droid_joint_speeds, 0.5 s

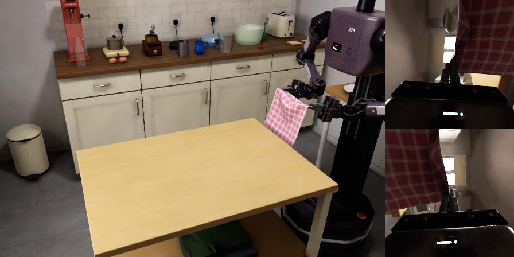R joints -19 40 -63 119 60 24 -81, 363 -93 985, 94 23 26, -26 0 96, 2. L joints -22 40 -60 119 60 24 -81, 360 106 984, 95 -20 25, 26 1 -97, 2. Torso joints 767. Base. Camera 1345 1200 1597, -32 -82 -47, -93 36 0

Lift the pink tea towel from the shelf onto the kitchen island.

[0.00, 0.00, 0.00, 0.00, 0.00, 0.00, 0.00, 1.00, 0.00, 0.00, 0.00, 0.00, 0.00, 0.00, 0.00, 1.00, 0.031, 0.000, 0.000, 0.000]
